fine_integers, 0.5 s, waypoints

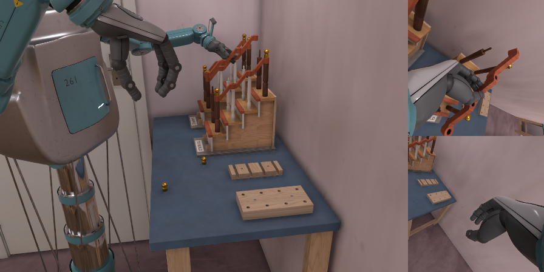R 550 -359 1433, 3 7 -100, 71 70 7, 25, tips 15 27 124, 24 67 126, 7 67 126. L 398 601 1271, 54 -84 -9, -61 -46 64, 8, tips 15 -33 124, 24 -56 125, 6 -56 125. Base. Camera 826 -829 1597, -33 84 -42, 94 35 -4
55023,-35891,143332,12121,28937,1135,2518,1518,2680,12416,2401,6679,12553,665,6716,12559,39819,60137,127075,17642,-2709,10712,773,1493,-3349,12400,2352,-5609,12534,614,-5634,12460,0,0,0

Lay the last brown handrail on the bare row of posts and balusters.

55055,-35890,143305,12118,28940,1143,2535,1526,2699,12414,2359,6707,12508,667,6709,12562,41185,62778,123875,17706,-2647,10758,0,1623,-4777,11968,2252,-4809,12234,573,-5040,12174,-2,9,3
